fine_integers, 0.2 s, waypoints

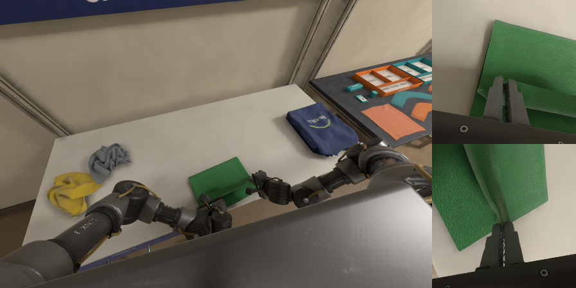R 374 -265 872, 61 12 -78, 77 16 62, 4. L 336 -26 875, 69 14 -71, 20 -98 0, 6. Base. Head -14 54. Camera 120 -18 1604, 56 -14 -81, -25 -97 0
37356,-26493,87233,16608,20346,7035,410,33649,-2556,87504,-28240,-2867,-11556,574,0,0,0,-2483,9499

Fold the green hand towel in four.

37177,-26496,87052,16618,20366,7009,0,33468,-2523,87295,-28260,-2855,-11519,728,1,0,-1,-2493,9495
